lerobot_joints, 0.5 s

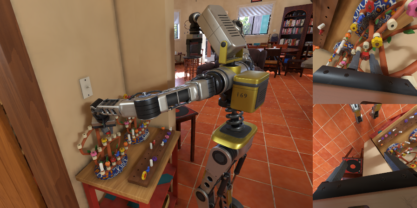R joints 151 27 -108 93 -36 101 -118, 327 -97 1329, 0 0 -100, 0 100 0, 110. L joints 78 84 -89 76 111 -62 -50, 448 526 977, 34 -25 -91, 58 82 0, 28. Torso joints 477. Base. Camera -334 864 1456, 68 -62 -38, -69 -72 -6
{"right_j1.pos": 151.4, "right_j2.pos": 26.9, "right_j3.pos": -108.2, "right_j4.pos": 93.1, "right_j5.pos": -36.1, "right_j6.pos": 100.6, "right_j7.pos": -117.7, "right_grip.pos": 100, "left_j1.pos": 78.2, "left_j2.pos": 84.1, "left_j3.pos": -89.4, "left_j4.pos": 75.9, "left_j5.pos": 111.0, "left_j6.pos": -61.7, "left_j7.pos": -50.2, "left_grip.pos": 25, "t1.pos": 476.9, "forward.pos": 0.0, "left.pos": 0.0, "turn_left.pos": 0.0}

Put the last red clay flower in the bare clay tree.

{"right_j1.pos": 151.4, "right_j2.pos": 26.9, "right_j3.pos": -108.2, "right_j4.pos": 93.1, "right_j5.pos": -36.1, "right_j6.pos": 100.6, "right_j7.pos": -117.7, "right_grip.pos": 100, "left_j1.pos": 76.6, "left_j2.pos": 83.7, "left_j3.pos": -90.0, "left_j4.pos": 75.6, "left_j5.pos": 111.8, "left_j6.pos": -59.6, "left_j7.pos": -51.0, "left_grip.pos": 20, "t1.pos": 477.0, "forward.pos": 0.0, "left.pos": 0.0, "turn_left.pos": 0.0}
